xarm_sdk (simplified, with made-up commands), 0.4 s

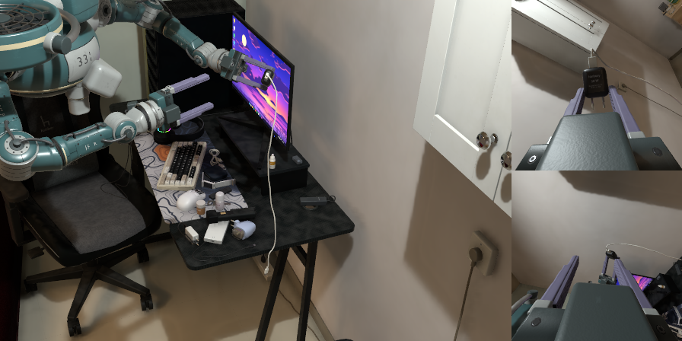R 421 56 1458, 47 88 8, 11 4 -99, 62. L 468 325 1392, 94 -33 2, -17 -53 -83, 41. Camera 1054 -1221 2156, -31 78 -54, 92 38 3
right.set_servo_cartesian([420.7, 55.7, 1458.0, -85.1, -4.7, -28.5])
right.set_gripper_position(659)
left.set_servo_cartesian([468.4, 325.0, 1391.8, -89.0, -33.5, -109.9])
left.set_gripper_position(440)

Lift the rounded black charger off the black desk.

right.set_servo_cartesian([420.5, 56.3, 1457.7, -82.5, 45.5, -22.5])
left.set_servo_cartesian([475.2, 284.8, 1423.5, -86.7, -21.5, -123.5])
left.set_gripper_position(334)
